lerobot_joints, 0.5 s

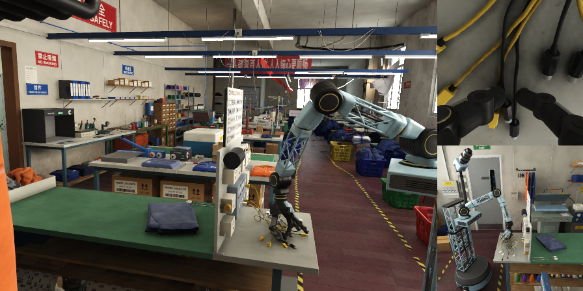R joints -39 64 -25 106 64 35 93, 597 233 31, -14 11 -99, -59 -81 -1, 10, tips 0 -17 175, 30 124 157, 0 16 178, -30 124 157. Torso joints 708. Base. Camera 139 1655 702, 50 -85 -15, -86 -51 3
{"j1.pos": -39.4, "j2.pos": 63.9, "j3.pos": -24.7, "j4.pos": 105.8, "j5.pos": 64.0, "j6.pos": 35.0, "j7.pos": 92.9, "grip.pos": 7, "thumb_x.pos": 0.0, "thumb_y.pos": -17.4, "thumb_z.pos": 175.5, "index_x.pos": 30.3, "index_y.pos": 124.3, "index_z.pos": 157.3, "middle_x.pos": 0.0, "middle_y.pos": 16.2, "middle_z.pos": 177.9, "ring_x.pos": -30.3, "ring_y.pos": 124.4, "ring_z.pos": 157.0, "t1.pos": 708.2, "forward.pos": 0.0, "left.pos": 0.0, "turn_left.pos": 0.0}

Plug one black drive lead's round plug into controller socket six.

{"j1.pos": -40.1, "j2.pos": 62.7, "j3.pos": -25.4, "j4.pos": 106.2, "j5.pos": 62.8, "j6.pos": 35.9, "j7.pos": 94.0, "grip.pos": 16, "thumb_x.pos": 0.0, "thumb_y.pos": -24.4, "thumb_z.pos": 175.5, "index_x.pos": 30.3, "index_y.pos": 124.6, "index_z.pos": 157.0, "middle_x.pos": 0.0, "middle_y.pos": 22.2, "middle_z.pos": 177.9, "ring_x.pos": -30.3, "ring_y.pos": 125.2, "ring_z.pos": 157.2, "t1.pos": 708.1, "forward.pos": 0.0, "left.pos": 0.0, "turn_left.pos": 0.0}
